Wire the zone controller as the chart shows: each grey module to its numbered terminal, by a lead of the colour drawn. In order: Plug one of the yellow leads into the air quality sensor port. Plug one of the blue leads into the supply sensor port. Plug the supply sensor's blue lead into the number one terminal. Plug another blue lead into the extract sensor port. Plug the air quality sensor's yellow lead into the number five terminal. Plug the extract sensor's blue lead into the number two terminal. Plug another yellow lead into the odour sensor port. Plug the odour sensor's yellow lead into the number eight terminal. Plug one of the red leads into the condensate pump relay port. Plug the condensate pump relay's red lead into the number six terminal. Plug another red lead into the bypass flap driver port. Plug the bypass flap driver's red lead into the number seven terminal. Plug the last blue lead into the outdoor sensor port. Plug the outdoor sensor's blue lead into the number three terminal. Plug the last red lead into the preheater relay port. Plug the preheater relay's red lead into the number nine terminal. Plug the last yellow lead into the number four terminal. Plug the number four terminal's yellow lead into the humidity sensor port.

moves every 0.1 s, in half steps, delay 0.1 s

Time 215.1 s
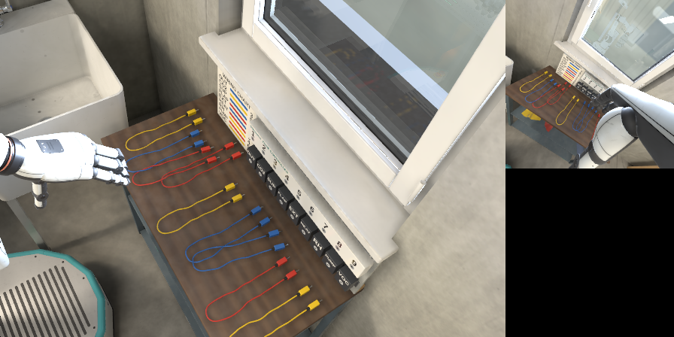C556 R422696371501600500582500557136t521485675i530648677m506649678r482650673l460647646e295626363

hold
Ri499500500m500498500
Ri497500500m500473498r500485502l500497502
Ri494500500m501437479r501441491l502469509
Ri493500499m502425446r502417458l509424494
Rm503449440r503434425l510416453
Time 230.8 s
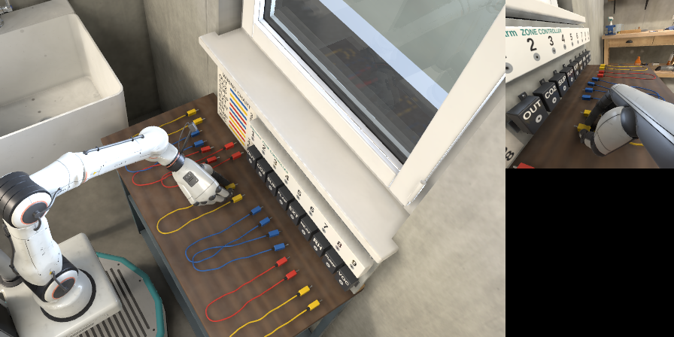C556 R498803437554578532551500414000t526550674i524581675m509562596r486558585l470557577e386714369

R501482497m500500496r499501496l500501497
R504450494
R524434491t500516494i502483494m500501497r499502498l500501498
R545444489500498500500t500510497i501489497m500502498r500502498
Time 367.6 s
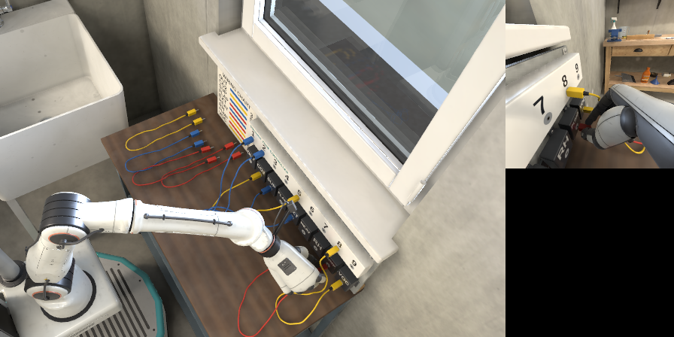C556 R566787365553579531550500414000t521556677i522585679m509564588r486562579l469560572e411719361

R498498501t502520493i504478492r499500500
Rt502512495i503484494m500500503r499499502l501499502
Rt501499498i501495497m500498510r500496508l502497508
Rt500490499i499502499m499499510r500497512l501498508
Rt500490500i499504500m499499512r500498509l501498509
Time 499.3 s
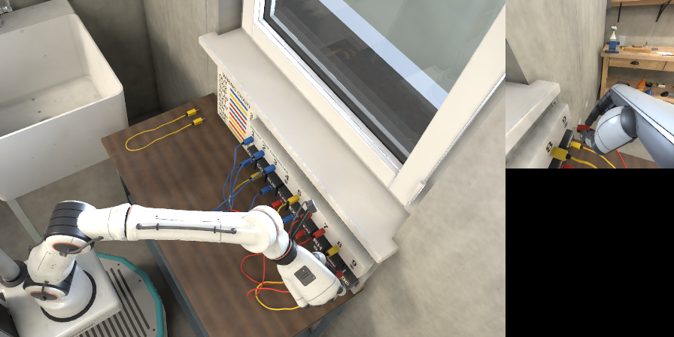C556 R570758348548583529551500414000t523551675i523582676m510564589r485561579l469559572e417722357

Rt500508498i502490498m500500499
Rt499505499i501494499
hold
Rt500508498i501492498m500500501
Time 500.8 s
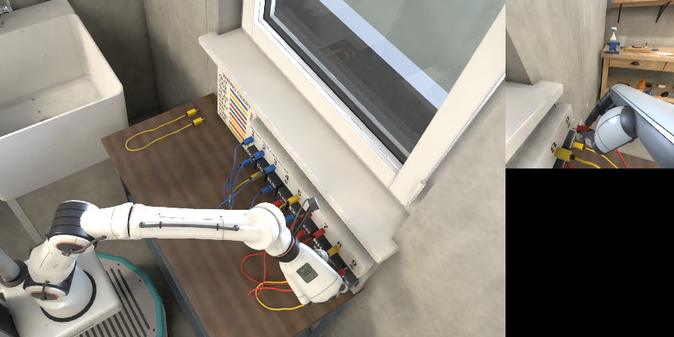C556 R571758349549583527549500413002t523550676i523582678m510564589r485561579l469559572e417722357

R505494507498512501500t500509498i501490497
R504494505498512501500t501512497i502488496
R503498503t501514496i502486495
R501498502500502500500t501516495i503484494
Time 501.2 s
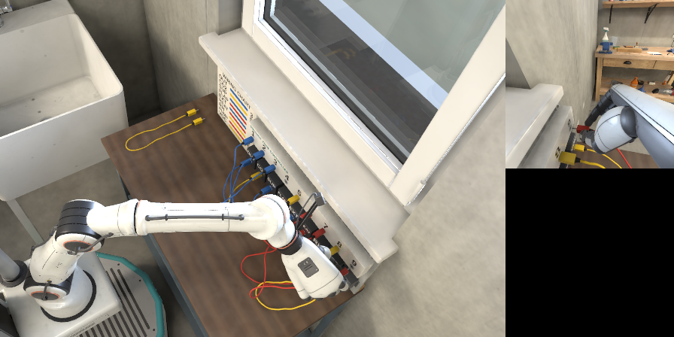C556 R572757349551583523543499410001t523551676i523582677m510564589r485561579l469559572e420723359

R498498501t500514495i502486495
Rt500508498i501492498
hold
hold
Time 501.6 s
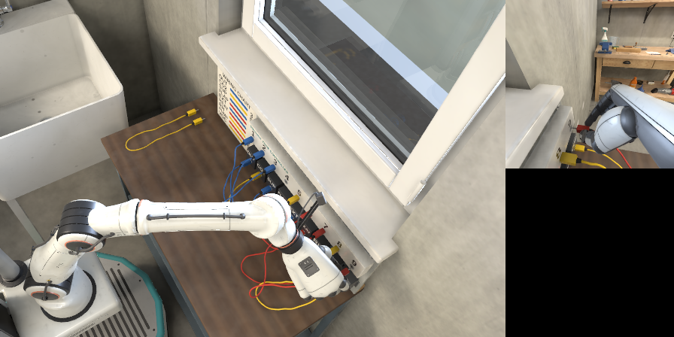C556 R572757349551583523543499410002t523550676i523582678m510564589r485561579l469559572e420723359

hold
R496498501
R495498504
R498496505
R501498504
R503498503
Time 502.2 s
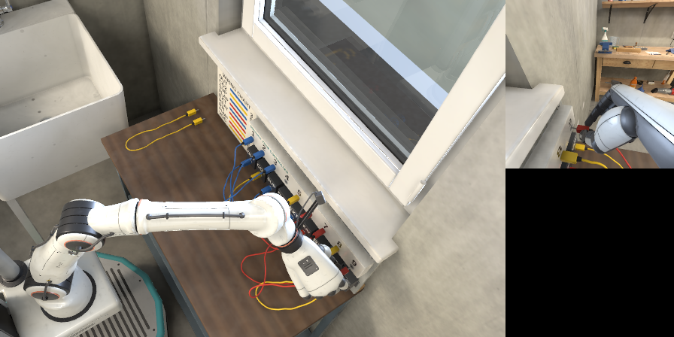C556 R572757350551583523543499410002t523550676i523582678m510564589r485561579l469559572e420723359

R503498503
R501496504
R501498504
R501498504t500509497i502490496
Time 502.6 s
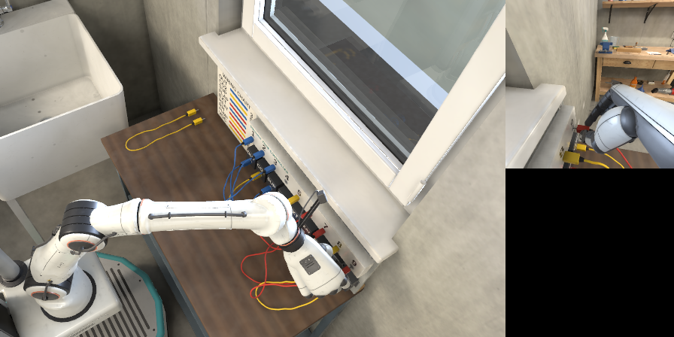C556 R573757351551583523543499410001t523550676i523582678m510564589r485561579l469559572e421724359

R504500505t500511497i502488496
R504500505t501514496i503486495
R504500505t502516495i503484495
R502500506500500500500t502518494i503482493
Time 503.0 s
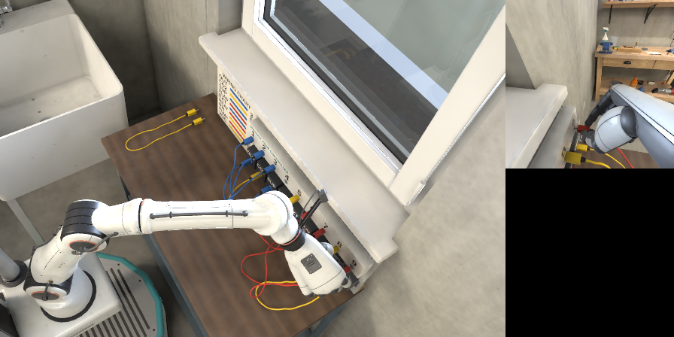C556 R574757351551583523543499410001t522551676i523582677m510564589r485561579l469559572e422724360

Rt502520493i503480492
Rt502519493
hold
hold
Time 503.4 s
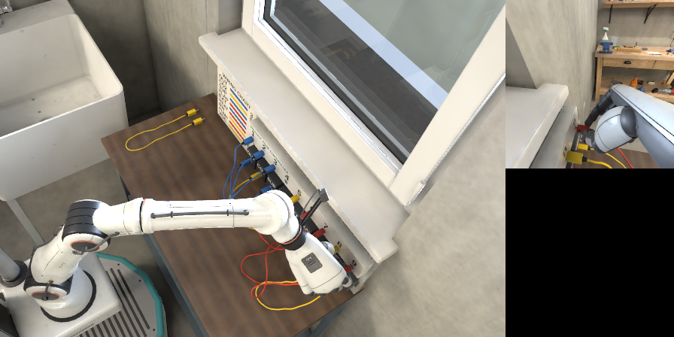C556 R574757352551583523543499409000t523551676i523581677m510564589r485561579l469559572e422725360

hold
R497498499t502516495i502483494
Rt501511497i501488496
Rt500504499i501496499
R497498499t500500499i501500500
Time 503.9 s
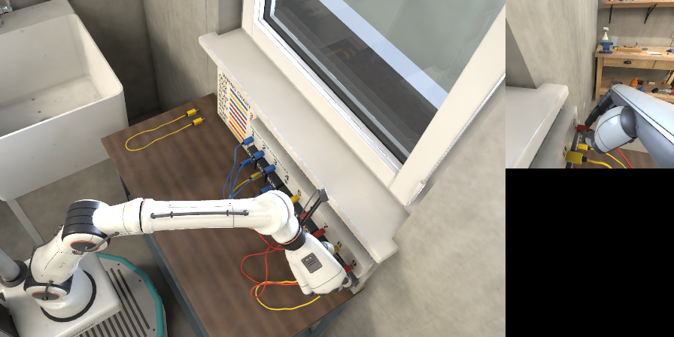C556 R574757352551583523543499410001t523551676i523582677m510564589r485561579l469559572e422724360

Rt500499500i500501500
Rt500499500i500502500
Rt500498500i500502500
Ri500502500
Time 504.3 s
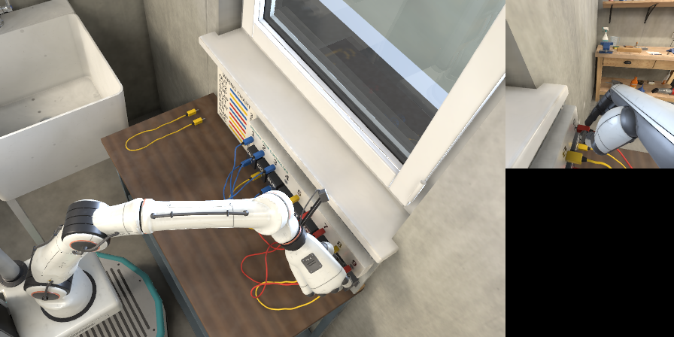C556 R574758351551583523543499410005t523548676i523584678m510564589r485561579l469559572e422724360

Rt500498500m500500501r500500501l500500501
R497498499t499498500i499502500m500501505r500499502l500499502
R491502493502494495500t499498500i499502500m499498509r501497508l500497507
R482506487507486489500i499502500m499495508r501498505l500498505
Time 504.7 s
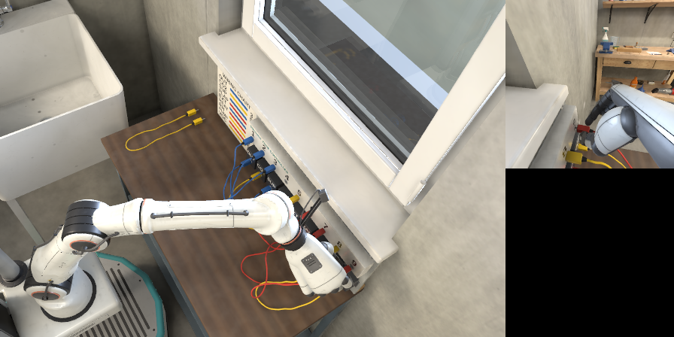C556 R574758351551583524543499410008t522546676i523587678m510564593r486560581l468558574e420723359

R477508485510484486500t499499500m499499508r500496506l502497505
R477508485508486486500m500501507r500497505l502498504
R486504490505490492500l502499504
Rm500500503r500500503
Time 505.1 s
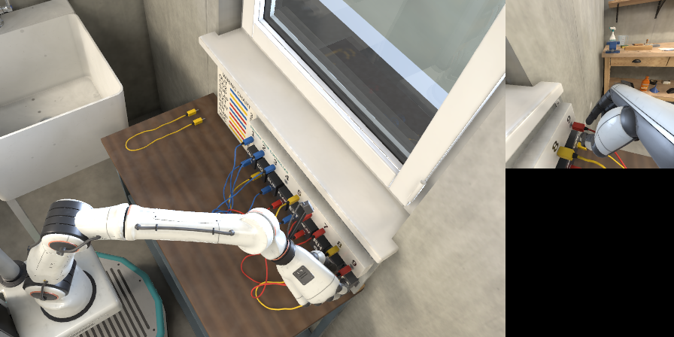C556 R570760349555577533553499415009t521545676i522588678m509562603r486555590l470554581e411719356

R498498501500500500500r500501502l500500502
Rt500501500i500499500r500502503l500501502
Rt500503500i500496500
hold
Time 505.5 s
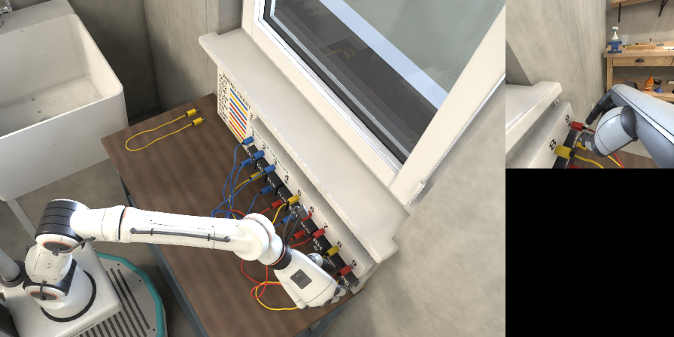C556 R570760349555576534553499415008t521545676i522588678m509562605r486557593l470555584e411719356

Rt500503500i500496500
Rt500503500i500496500
Ri501496500
Rt500503500i501496500
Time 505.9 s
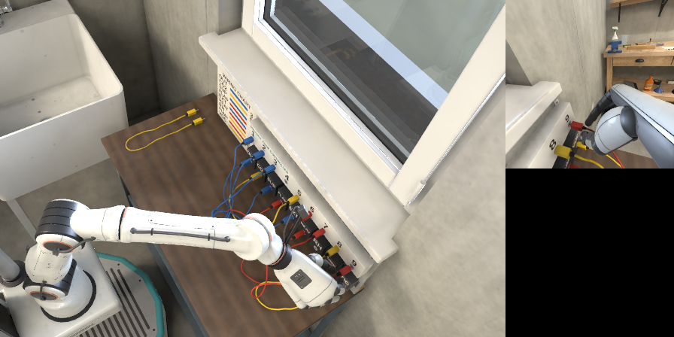C556 R570760349555576534553499415001t522550676i523582678m509562605r486557594l470556585e411719356

Rt500503500i501496500
Rt500503500i500496500
Rt500503500i500496500
Rt500503500i499500500
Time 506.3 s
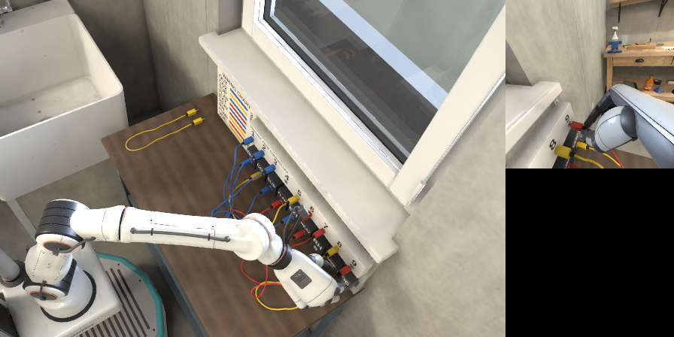C556 R570760349555576534553499415000t522553676i523578678m509562605r486557594l470556585e411719356

Ri501496499r500500499
Rt500507498i501491497m500500497r499500497l500500497
Rt501511497i502487496m500500495r500500496l501500496
R499498503r500500496
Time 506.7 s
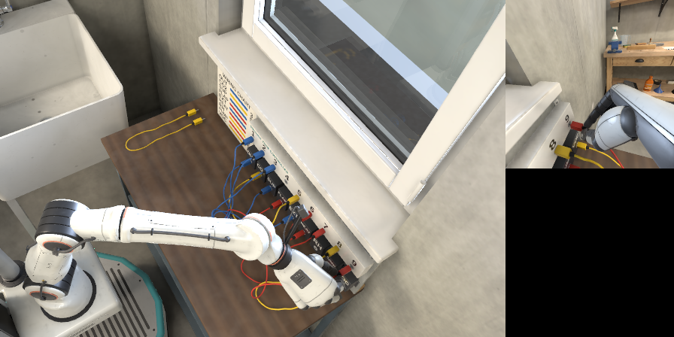C556 R570760349555576534553499415000t521554676i523577678m509562603r486557592l470556583e411719356

R503494507m500500495r500500496l501501496
R509494514i502488496m500500496r500500496
R513494518t501511497m500500496r500501496l500501497
R512498521i502487496m500500496r500501496l500501497
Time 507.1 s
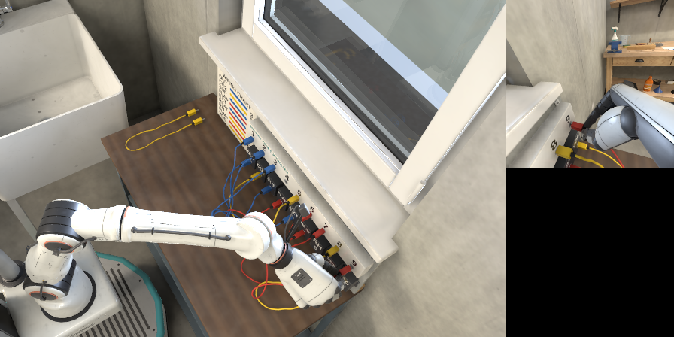C556 R571759349555577534553499415000t520555676i523577679m509562597r486557587l470557578e412720357

R510500520
R508500516m500500496r499501496l500501497
R501498502t503511497i502485495m500501496l500501497
R495496491
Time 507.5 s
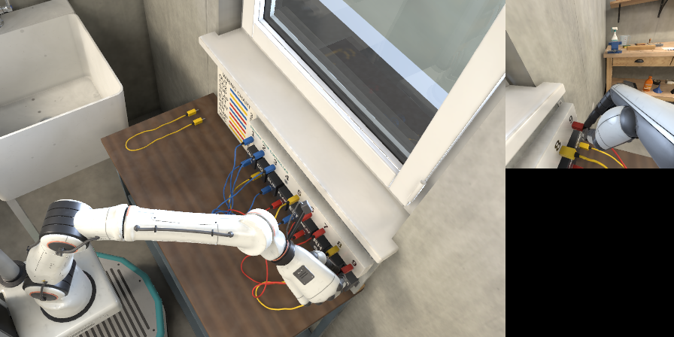C556 R572759350555577533552499415000t519555676i523578679m509562592r486558582l470558574e413720357

R495496491m500502498r500502498l500501498
hold
hold
hold
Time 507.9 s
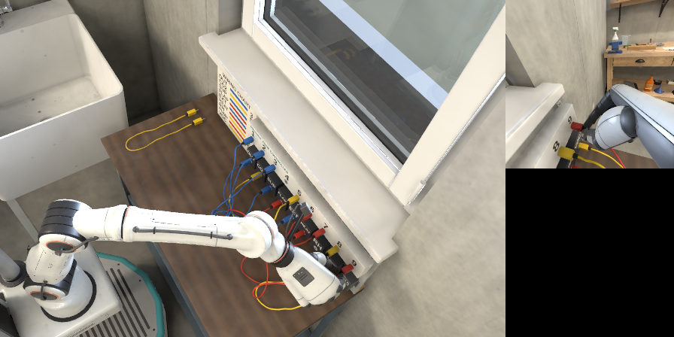C556 R571759350555576534553499415000t520555677i523577679m509564590r486560580l469559572e412720357

hold
Rt502510497i502488496m500499501r499501500l500500501
Rt502503498i501497498m500500503r500498503l501500504
Rt501495500i499508500m500499508r500498507l501497509
Rt501492500i499511500m500499509r500497512l501497510
Rt500492500i499509500
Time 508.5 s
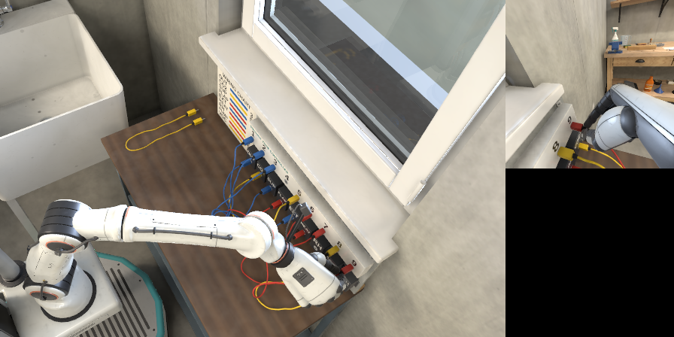C556 R571759349555576534553499415000t521552676i523581678m509563596r486558586l469557579e412719357

Rt500496500i499504500m500500503r500500506l501499504
Rm500500503
Rm500500503
Ri500499500m500500503
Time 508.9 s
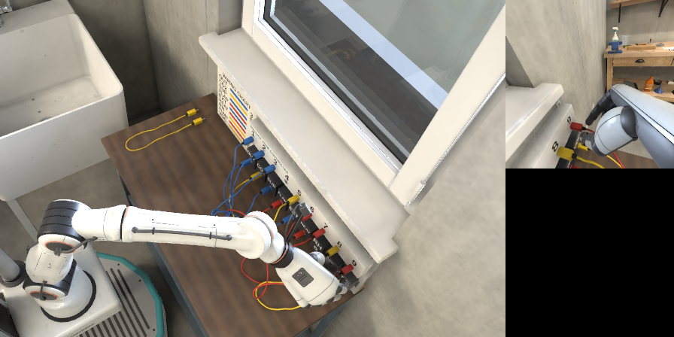C556 R571758349555576534553499415008t521546677i522587678m509563603r486557594l470556585e412719357

hold
Rm499499502
hold
Rm500499501
R492488495t500497500i500504500
R479472489
R465462492t500496500i499505500
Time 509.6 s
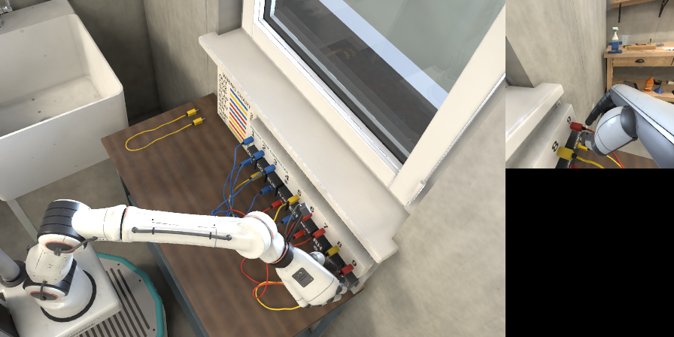C556 R570757349555576534553499415009t521544677i522588678m509562605r486557594l470556585e410719356

R459466509t500497500i499504500
R453478533t500497500
R445488557
R440494574
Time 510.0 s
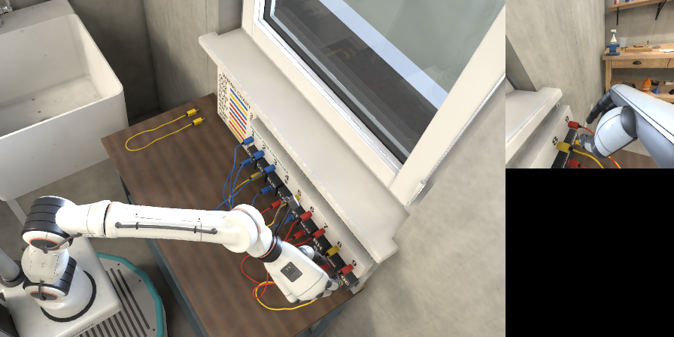C556 R561751353555576534553499415015t521541677i522592678m509562605r486557594l470556585e400715358

R440496578499500503500i500501500
R440498578t500499500
R440498578
R440498578i499502500
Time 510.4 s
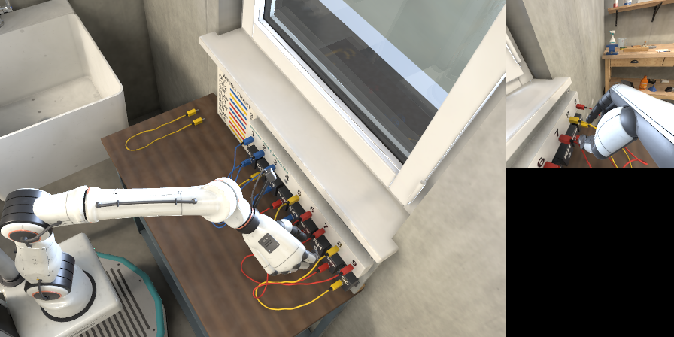C556 R548751370555576533553499415016t521540677i522592678m509562605r486557594l470556585e389713360

R442498578
R442498578
R440498578501498504500
R440498578t500499500i500501500
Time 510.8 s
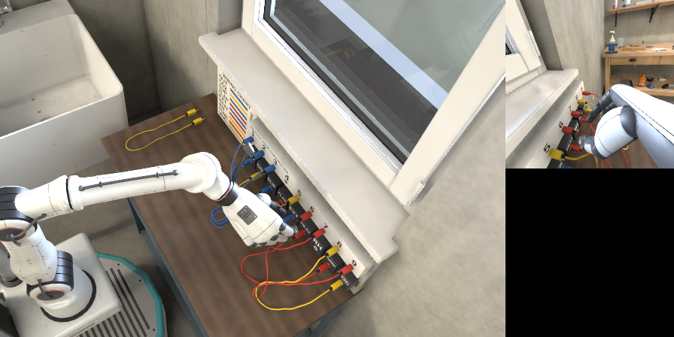C556 R536750387555576533552499415017t521539677i521594678m509562605r486557594l470556585e381713359

R442500578
R440500578499498503500t500499500
R440498578
R442498578t500499500i500501500
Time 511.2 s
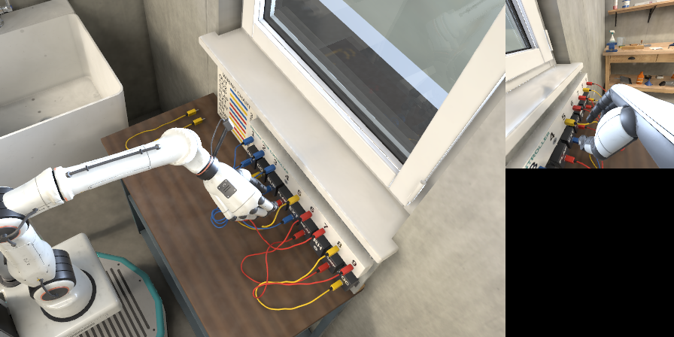C556 R523750404555577533553499415018t521539676i521594678m509562605r486557594l470556585e378712358

R442500578501498504500
R442500578
R440500578i500501500
R440500578t501499500
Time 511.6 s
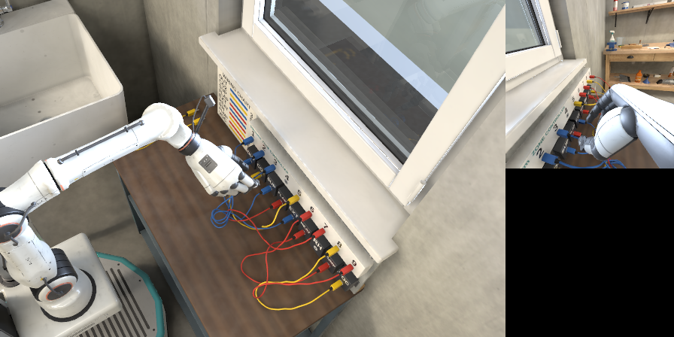C556 R510750421554577533553499415019t521538676i522595678m509562605r486557594l470556585e378712358

R442500578
R444498579t500499500i499501500
R442498579499498503500
R442500578t500499500i500502500
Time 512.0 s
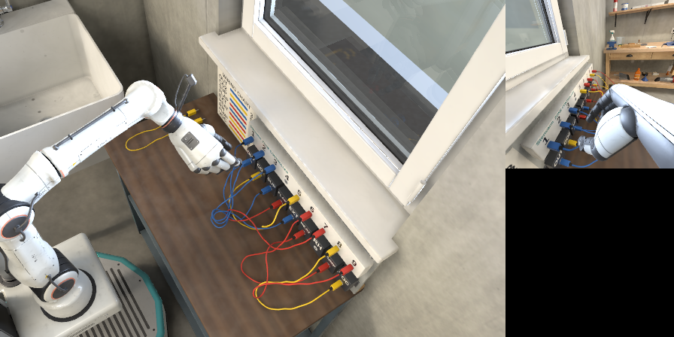C556 R498750438554578533553499415020t521537676i522595678m509562605r486557594l470556585e381713362

R440500578
R440500578t500499500
R442500578501498504500
R442500578
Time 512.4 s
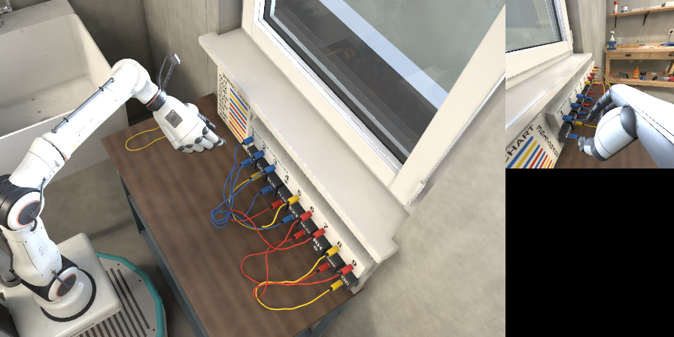C556 R485750455554578532553499415022t521536676i522597678m509562605r486557594l470556585e384714370

R442500579
R440498578t500499500i499501500
R442498578
R442500578t500499500
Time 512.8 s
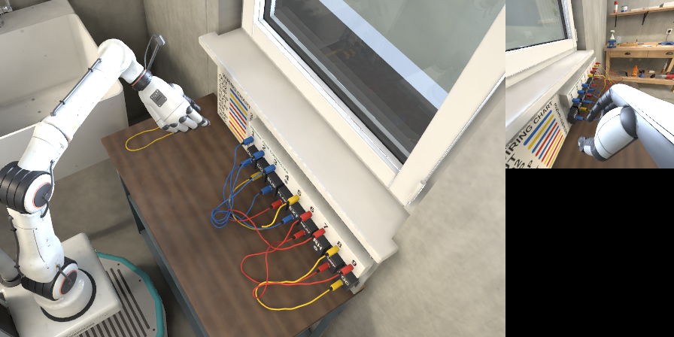C556 R472750472553579532553500415023t521536676i522597678m509562605r486557594l470556585e385716382

R442500578i500501500
R445504574501500502500t500499500
R450510570
R460526560
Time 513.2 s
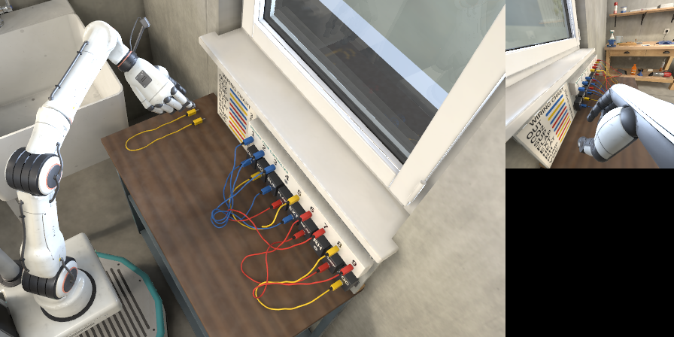C556 R460750489552579532552500415024t521535676i522598678m509562605r486557594l470556585e385722397

R473546547
R487566535
R500582522
R506592515501498502500
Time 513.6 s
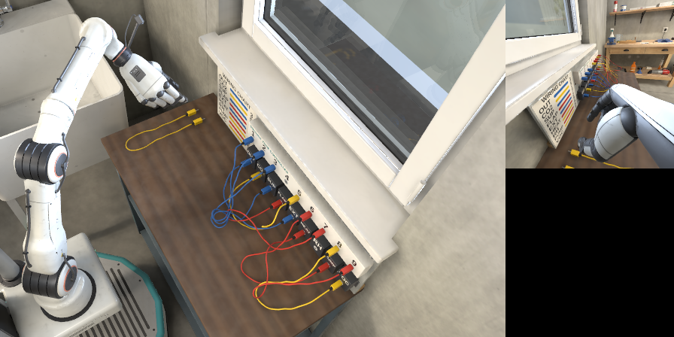C556 R456762498552579532552500415024t521534676i522598678m509562605r486557594l470556585e385725403

R507594512
R507592512
R507594512
R505574509
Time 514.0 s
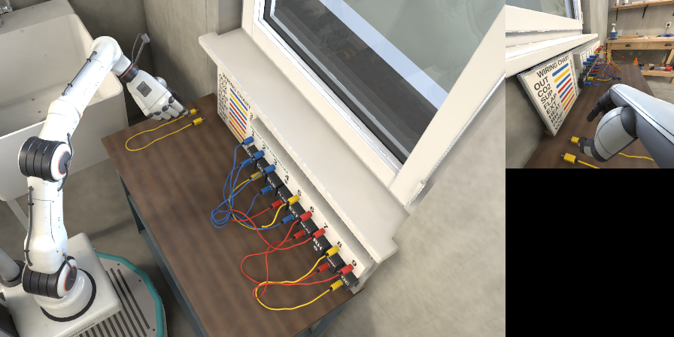C556 R457783502552579532553500415024t521534676i522598678m509562605r486557594l470555585e386728407

R501532504
hold
hold
R501498497
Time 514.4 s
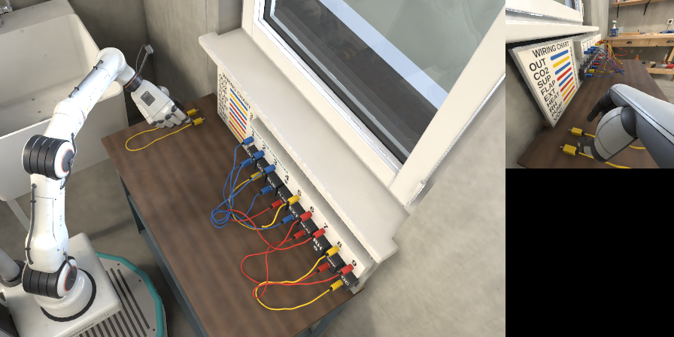C556 R458790503551579533553500415024t521534676i522598678m509562605r486557594l470555585e386728408

hold
hold
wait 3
R500498496
hold
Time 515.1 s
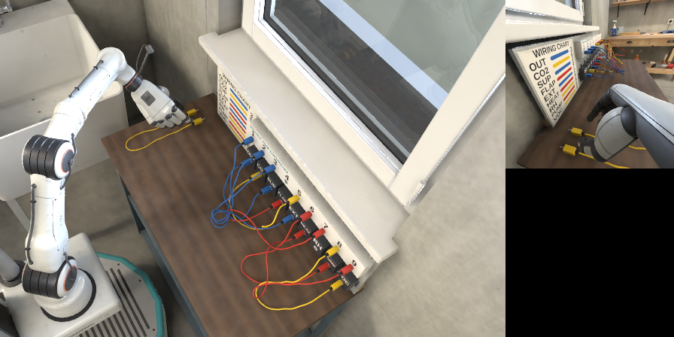C556 R458790503551580533553501415024t521534676i522598678m509562605r486557594l470555585e386728408

hold
hold
R515514501t500501500i500498500
R527530503t501507499i501493499m500500498r500500498l500500498
R529536504t500504500i500496500m499500500r500499500l500499500
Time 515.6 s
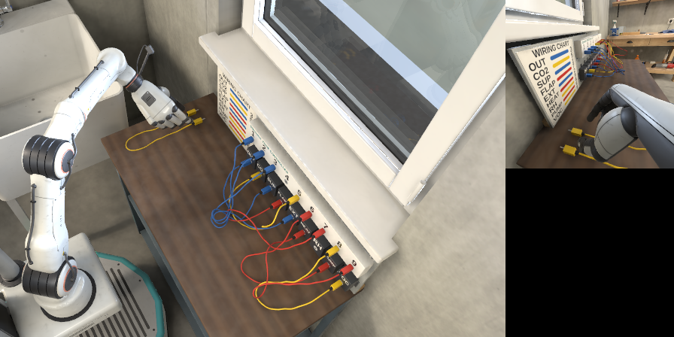C556 R460792503551579532553500415023t521535676i522597678m509562605r486557594l470556585e388729409

R525530503500498500500t500504499i500495499m500500499r500500499l500500499
R518526502t500499500i499500500m500500501r500500501l500500501
R511522502t500502500i499498500
R507520502t500501501
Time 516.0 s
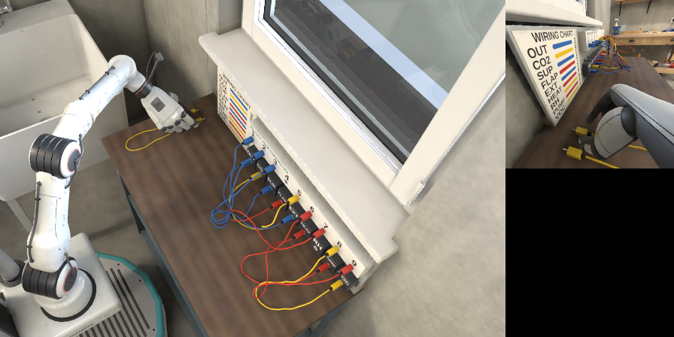C556 R465799504551580533553500415016t522539676i522593678m509561604r486557593l470555584e390731411

R504518500t500502501i500498500
R502510499t500503499i501495499r500500499l501500499
Rt500510497i502488497m500500496r500501496l501501497
Rt500518495i502481495r500500496l501501496
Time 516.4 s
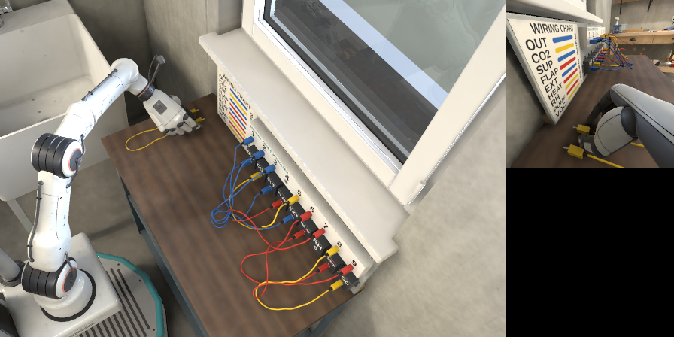C556 R466802505551579533554501416012t523542676i522589677m509561605r486557593l470555584e390732412

R501504497t500519495i502483495m500500495r500500496l501501496
Rm500500495r500500496l501501496
Rt499515496i502487496r500500496
Ri502486495m500500496r500501496l500501497
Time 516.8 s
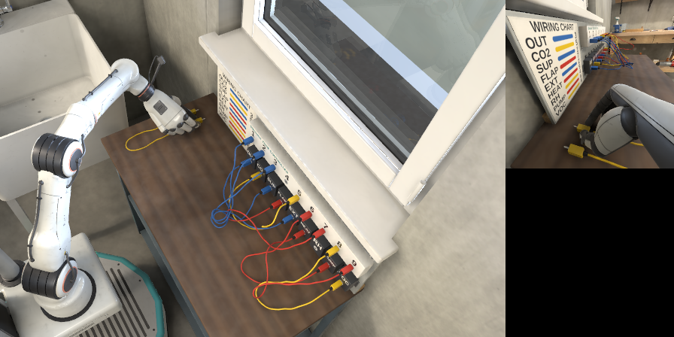C556 R466802505551579533554501416000t524550674i523581676m509562598r486557587l470557579e390732412

Rt499516495i502485495m500500496r500501496l500501497
Ri503485495m500500496r499501496l500501497
R500488489m500500496r499501496l500501497
R497462475
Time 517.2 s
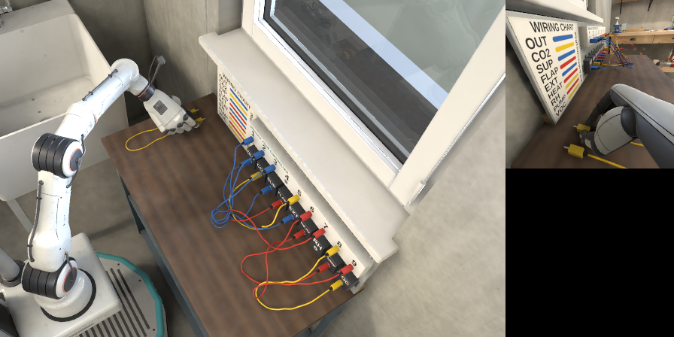C556 R466802505551579533554500416000t524550675i523580676m509562593r486558582l470558575e390731411

R502438461500498500500t501514496i502486495m500501497r500502498l500501498
R510432447t502516495i502484494m500502498
R520436439t502517495i502483494r500502499
R529436436
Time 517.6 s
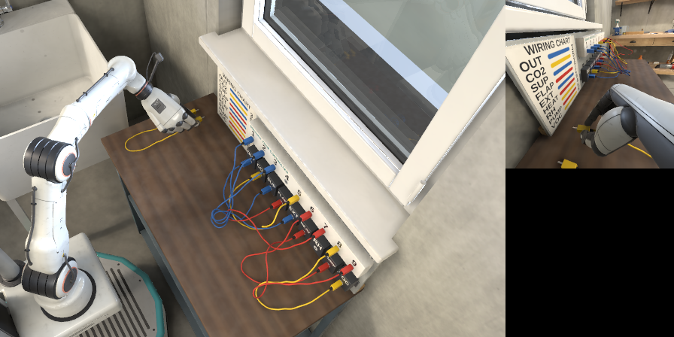C556 R467790496551580534555501416001t523550675i523581676m510563589r486560580l469560572e389724400

R532434432500502500500
R533436430
R533436430498504501500
R533436430
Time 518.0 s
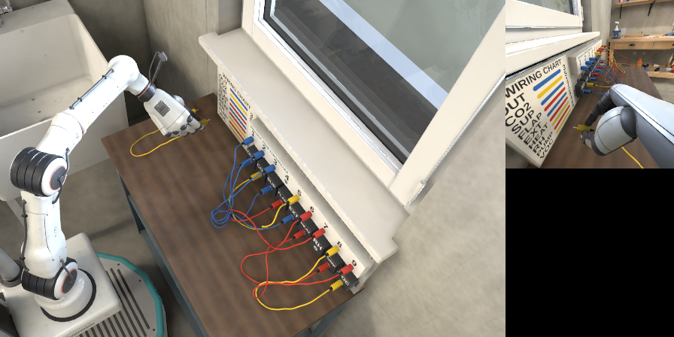C556 R475774479550580533554501416001t523550675i523581677m510564589r486560579l469560572e388718387

R533438430
R533436430499504498500
R535436429
R536442431
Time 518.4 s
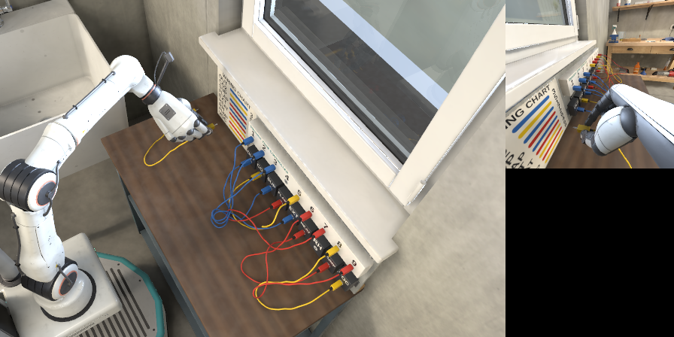C556 R481763466551580532553501415001t523550675i523581677m510564589r486560579l469560572e386715375

R540450430
R544460430
R550470428
R554480428
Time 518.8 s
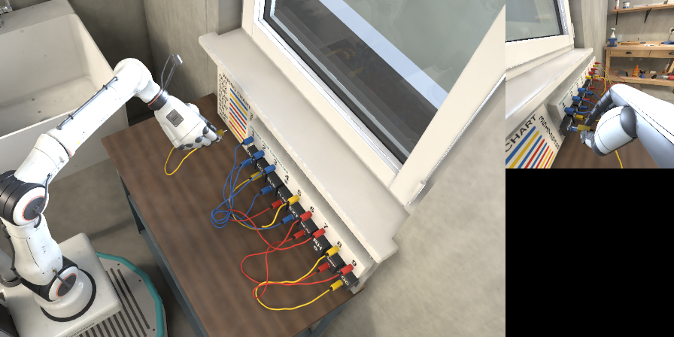C556 R491752449551580532553501415001t523550675i523581677m510564589r486560579l469560572e383713367

R558488427
R560494426
R560494426
R560496426
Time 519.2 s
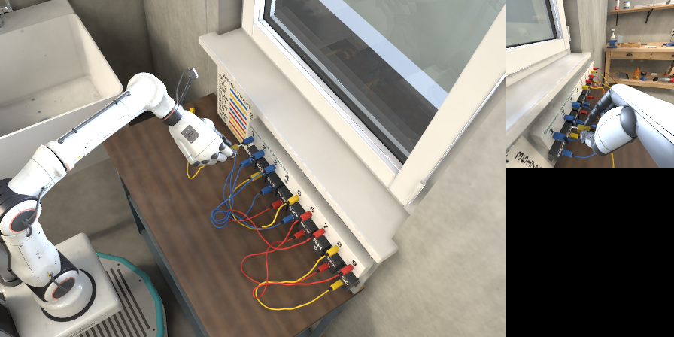C556 R503751435551580532553500415001t523550675i523581677m510564589r486560579l469560572e381713362

R561496428
R561496428
R559500431
R556508434t503517494
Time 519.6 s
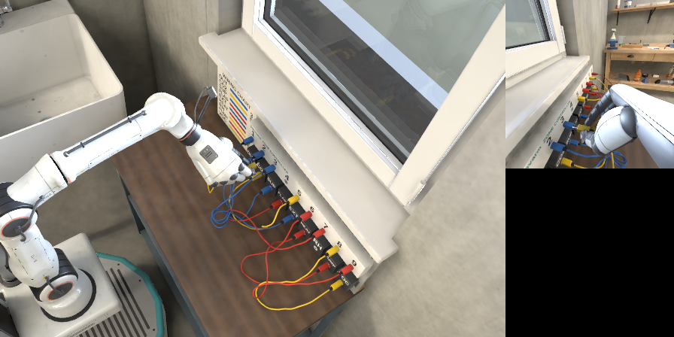C556 R516750419551580532553500415001t523550675i523581677m510564589r486560579l469560572e381713361

R549524449499504498500
R540542470
R534542494
R531522510
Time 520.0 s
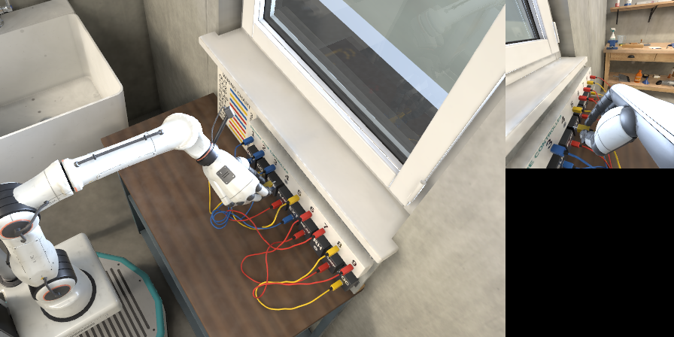C556 R525757409551580531552500415000t524551675i523581677m510564589r486560579l469560572e385713362

R525504514
Rt501514496i502485494r499501499
Rt501511497i502487495m500500499
Rt501505499i501494498
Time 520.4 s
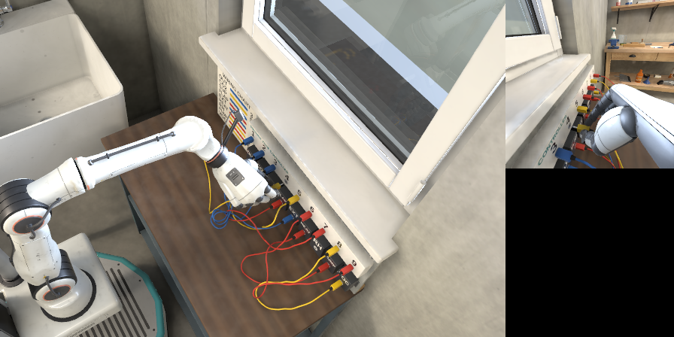C556 R530758411552580531551500414001t524550675i523581677m510564589r486561579l469560572e388713364

hold
hold
hold
R505498502
